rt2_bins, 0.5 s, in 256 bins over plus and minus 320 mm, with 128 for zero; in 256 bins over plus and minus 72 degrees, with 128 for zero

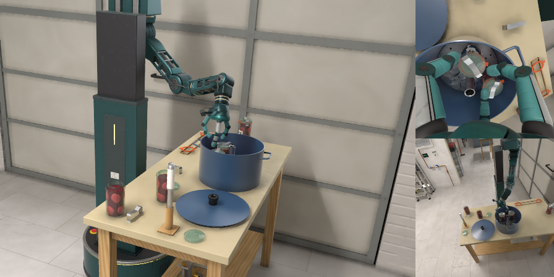R -176 -485 198, 2 21 -98, 89 44 11, 70, tips 0 -58 153, 11 7 144, -51 29 152. Base. Camera -1795 -1020 793, 89 31 -33, 35 -94 7

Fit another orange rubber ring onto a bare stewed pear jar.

0 145 134 131 126 128 140 108 128 129 128 140 134 132 128 128 128 128 128 128
